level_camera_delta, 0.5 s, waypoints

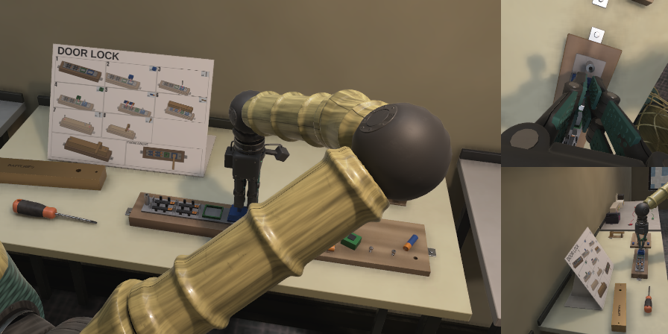R 29 818 926, 0 100 0, -16 0 -99, 7. Base. Camera 910, 3 62 79, 100 -5 0

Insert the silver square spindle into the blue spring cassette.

R500502500500500500494
